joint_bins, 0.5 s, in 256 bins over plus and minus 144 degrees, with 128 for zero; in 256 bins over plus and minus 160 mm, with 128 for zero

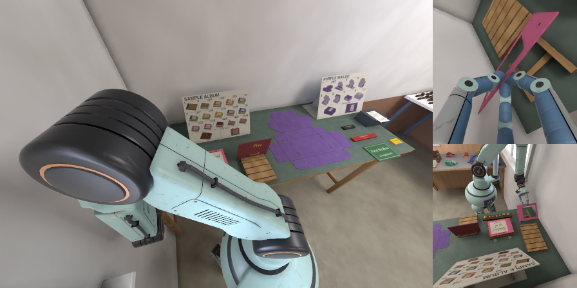R joints -45 33 136 -107 59 -8, 408 158 126, 77 -33 -55, -50 22 -83, 0, tips 0 -8 147, 5 5 146, -6 4 145. Torso joints 302. Base. Head -43 50. Camera 27 158 730, 47 -45 -76, -69 -73 0

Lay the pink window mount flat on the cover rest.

128 129 128 128 128 129 0 128 128 128 128 128 128 128 128 128 128 128 128 128 128 128
